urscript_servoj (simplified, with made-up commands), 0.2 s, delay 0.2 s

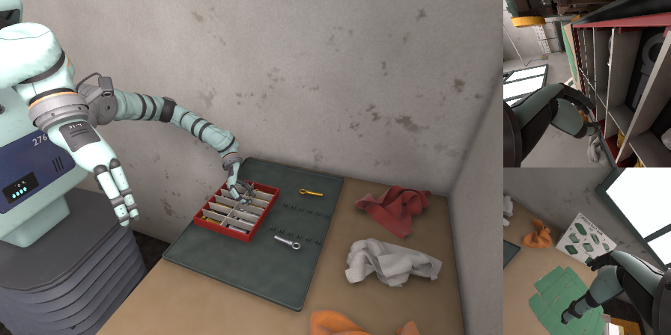R joints 140 57 -97 115 -119 109 -107, 437 -97 1183, 0 0 -100, 89 -45 0, 81, tips 13 -10 103, 18 89 104, 3 90 105. L joints 3 67 -13 106 123 -38 -114, 465 330 851, 78 -8 -62, 8 100 -3, 23, tips 12 -21 104, 20 -57 105, 6 -57 105. Torso joints 243. Camera 734 -326 1439, -30 77 -56, 94 34 -4
right: servoj([2.4372, 0.9977, -1.6857, 2.0066, -2.0684, 1.8947, -1.8697])
right: rq_move(0)
right: set_thumb([0.013, -0.010, 0.103])
right: set_index([0.018, 0.089, 0.104])
right: set_middle([0.003, 0.090, 0.105])
left: servoj([0.0520, 1.1721, -0.2344, 1.8446, 2.1533, -0.6551, -1.9899])
left: rq_move(181)
left: set_thumb([0.012, -0.021, 0.104])
left: set_index([0.020, -0.057, 0.105])
left: set_middle([0.006, -0.057, 0.105])
set_torso([0.243])

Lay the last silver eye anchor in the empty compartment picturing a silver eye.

right: servoj([2.4383, 0.9980, -1.6856, 2.0062, -2.0680, 1.8953, -1.8706])
left: servoj([0.1923, 1.3555, -0.4846, 1.9825, 1.5095, -0.3164, -1.2335])
left: set_thumb([0.013, -0.021, 0.104])
